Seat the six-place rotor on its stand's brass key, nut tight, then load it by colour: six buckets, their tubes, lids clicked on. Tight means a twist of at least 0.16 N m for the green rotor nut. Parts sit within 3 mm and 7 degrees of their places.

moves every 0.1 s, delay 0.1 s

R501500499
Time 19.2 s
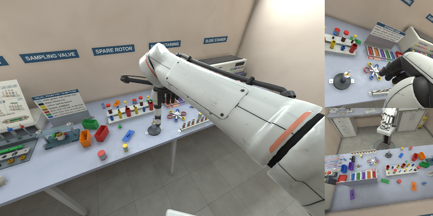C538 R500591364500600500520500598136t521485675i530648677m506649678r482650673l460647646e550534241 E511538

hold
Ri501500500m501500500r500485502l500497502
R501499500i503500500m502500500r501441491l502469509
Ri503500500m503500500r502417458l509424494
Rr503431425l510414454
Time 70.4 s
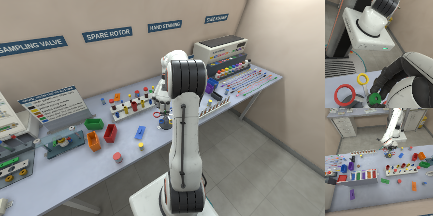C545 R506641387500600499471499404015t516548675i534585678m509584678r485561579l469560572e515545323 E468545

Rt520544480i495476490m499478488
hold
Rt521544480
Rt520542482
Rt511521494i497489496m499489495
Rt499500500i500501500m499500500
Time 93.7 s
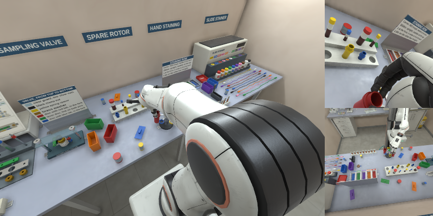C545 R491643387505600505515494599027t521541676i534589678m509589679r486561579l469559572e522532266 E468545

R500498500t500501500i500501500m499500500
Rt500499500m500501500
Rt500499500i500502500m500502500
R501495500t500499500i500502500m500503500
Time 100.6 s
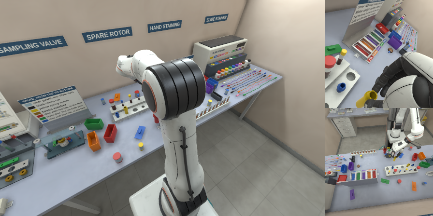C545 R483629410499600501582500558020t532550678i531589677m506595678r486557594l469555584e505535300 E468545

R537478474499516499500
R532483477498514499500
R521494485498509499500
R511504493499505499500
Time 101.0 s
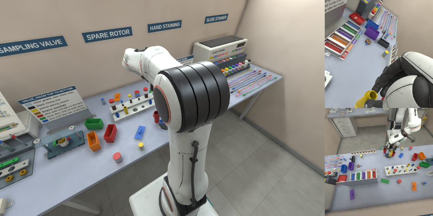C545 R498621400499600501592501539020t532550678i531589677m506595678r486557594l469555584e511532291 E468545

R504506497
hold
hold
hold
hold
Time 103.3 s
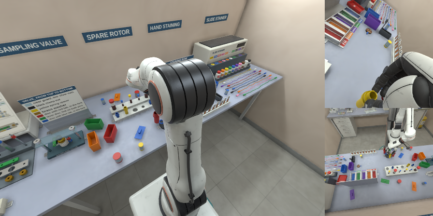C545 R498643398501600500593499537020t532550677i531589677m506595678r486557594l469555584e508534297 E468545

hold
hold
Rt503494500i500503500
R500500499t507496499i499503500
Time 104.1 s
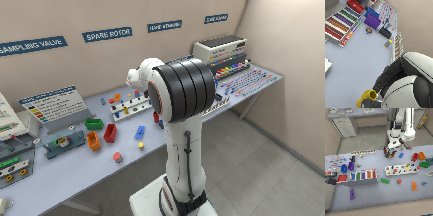C545 R498644398501600500593499537026t539546676i530593677m506595678r486557594l469555584e508534297 E468545

Rt494494501i500501501
hold
Rt498499500
hold
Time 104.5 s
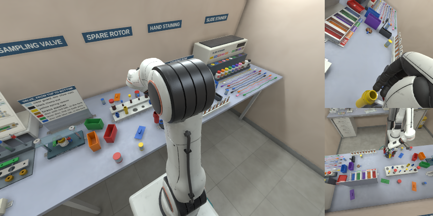C545 R498644398501600500593499537037t532537677i530595678m506595678r486557594l469555584e508534297 E468545

hold
R501493500
R499485500
R493475501500498500500
R484472502500494500500
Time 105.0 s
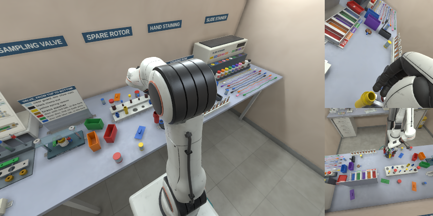C545 R498641398501600500593499537037t531537677i530595678m506595678r486557594l469555584e508534296 E468545

R469484504500489500500
R454499506500485500500
R449509507499484500500
R448510507500483501500
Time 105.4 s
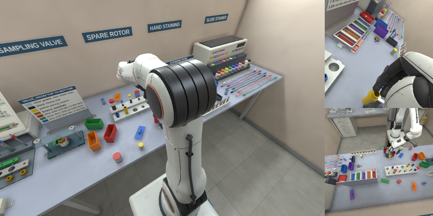C545 R485634400501600500587499550037t531537677i530595678m506595678r486557594l469555584e506534295 E468545

R448510507500483501500
R449509506500483501500
R449509507500483502500
R449509506500483502500
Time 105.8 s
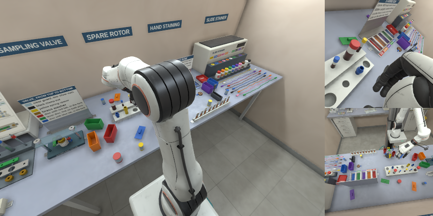C545 R463638403502600500571499570037t531537677i530595678m506595678r486557594l469555584e499536300 E468545

R452509506501484502500
R458508505501486502500
R469505504500490502500
R482503502500493502500
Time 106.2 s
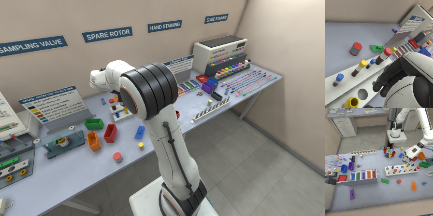C545 R442642406501600500553499585037t531537677i530595678m506595678r486557594l469555584e492539304 E468545

R492501501
hold
hold
hold
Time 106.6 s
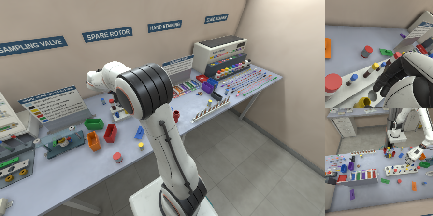C545 R436643407500600500548500588037t531537677i530595678m506595678r486557594l469555584e490540305 E468545

hold
hold
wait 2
R502503499
R502508499
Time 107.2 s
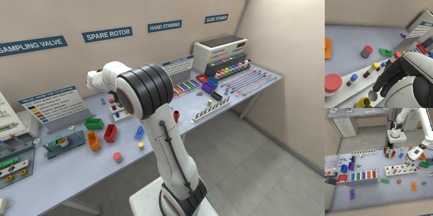C545 R437643407500600500548500588037t531537677i530595678m506595678r486557594l469555584e491540305 E468545

R502514499
R502516499
R502515499
R501510499501500500500
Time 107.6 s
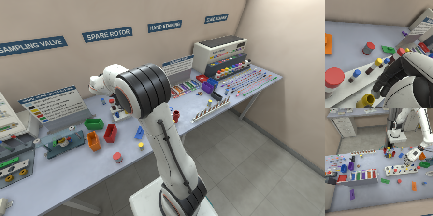C545 R437650406500600500548500588037t531537677i530595678m506595678r486557594l469555584e489541306 E468545

R501504499
hold
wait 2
Rt499506500i500497500
Rt498505501i501493499
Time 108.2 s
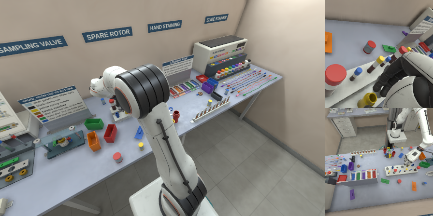C545 R437652406500600500548500588037t531537677i530595678m506595678r486557594l469555584e489542307 E468545

Rt498506501i501493498
R501499499t500507500i501493498
Rt501509499i500494498
Rt501508499i500495499
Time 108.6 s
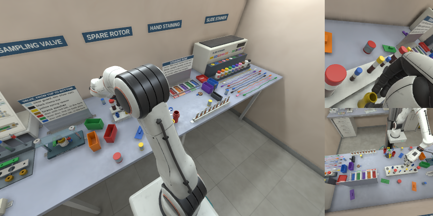C545 R437652406500600500548500588024t529545678i531587676m506595678r486557594l469555584e489542307 E468545

Rt501511498
Rt502512497
Rt502513497
Rt502513497
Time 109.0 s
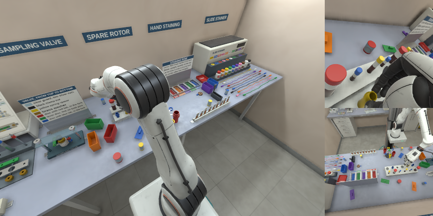C545 R437652406500600500548500588021t530549677i531588677m506595678r486557594l469555584e489542307 E468545

hold
Rt502511497
R501499500
R501494500
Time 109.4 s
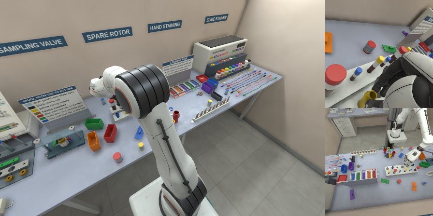C545 R437651406500600500548500588020t531551677i531589677m506595678r486557594l469555584e489542307 E468545

R501486499
R501473496
R502464491500501500500
R503462480500503500500
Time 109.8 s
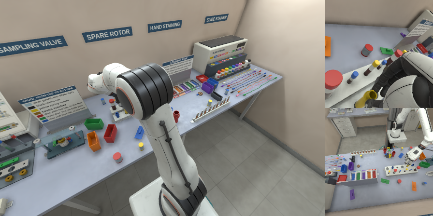C545 R437643405500600501548499588020t531551677i531590677m506595678r486557594l469555584e491540304 E468545

R506463469500505500500
R518468466499508500500
R532474471499511500500
R541480476499513500500
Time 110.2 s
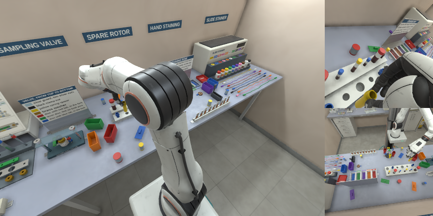C545 R443629393499600501556499583020t531551677i531590677m506595678r486557594l469555584e498535295 E468545

R546483479499515499500
R548486482498515499500
R549487485499515499500
R550489486499515499500
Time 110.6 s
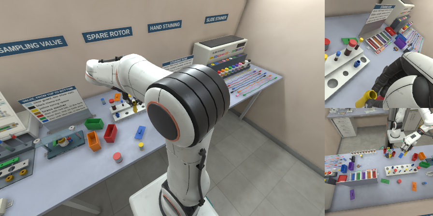C545 R462622385499600501573500569020t531551677i531590677m506595678r486557594l469555584e509532285 E468545

R552489486499515499500
R551490487499515498500
R551490488499515498500
R551491488499515498500
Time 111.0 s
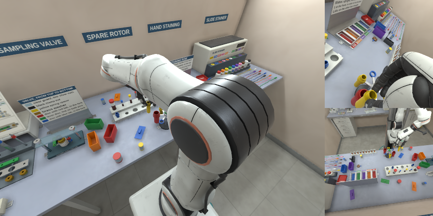C545 R483617379499600501586501551020t531551677i531590677m506595678r486557594l469555584e517531277 E468545

R551491488499515499500
R550493488499515499500
R550497488499515498500
R541510490499512498500
